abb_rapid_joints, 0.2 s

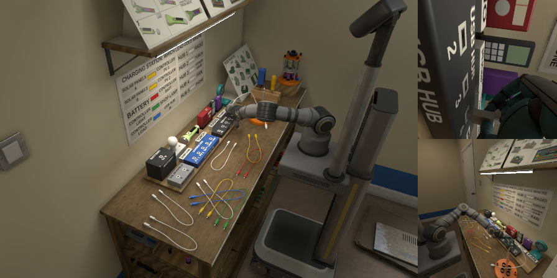R joints -39 73 -58 102 50 -11 -32, 569 -206 63, 3 -78 -62, 98 -10 18, 0, tips 11 33 90, 15 50 93, 5 38 52. Torso joints 572. Base. Camera 1 1230 1002, 37 -71 -60, -89 -46 0
MoveAbsJ [-38.9,72.6,-58.4,101.8,49.7,-11.5,-31.6], vmax, fine, tool0;
g_MoveTo 0.0;
Set_thumb [10.8,33.3,90.3];
Set_index [15.2,50.2,92.8];
Set_middle [5.0,37.6,52.2];
Set_torso [571.6];
Set_base [0.0,0.0,0.0];

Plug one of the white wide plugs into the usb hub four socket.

MoveAbsJ [-38.4,72.7,-57.6,101.7,49.5,-11.8,-31.4], vmax, fine, tool0;
Set_thumb [18.2,55.7,73.1];
Set_index [20.2,27.3,73.8];
Set_middle [5.0,37.5,52.3];
Set_base [0.0,-0.1,0.0];
